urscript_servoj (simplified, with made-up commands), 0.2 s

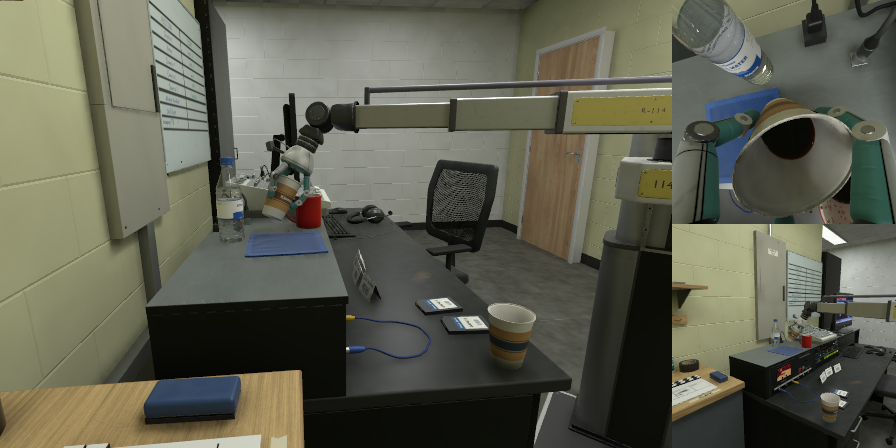R joints 65 216 220 20 -67 105, 524 -854 101, 45 -23 -86, -89 -14 -43, 66, tips 0 -38 147, 39 23 146, -34 20 147. Torso joints 774. Camera 1225 -90 270, -76 -61 -23, -63 78 -1
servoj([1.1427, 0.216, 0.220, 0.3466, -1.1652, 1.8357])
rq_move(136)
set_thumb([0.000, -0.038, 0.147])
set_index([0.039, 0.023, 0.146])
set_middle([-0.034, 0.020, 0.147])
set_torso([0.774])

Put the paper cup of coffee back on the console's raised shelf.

servoj([1.1316, 0.226, 0.230, 0.3164, -1.1969, 1.7904])
rq_move(162)
set_thumb([0.000, -0.030, 0.145])
set_index([0.032, 0.019, 0.145])
set_middle([-0.024, 0.013, 0.145])
set_torso([0.773])
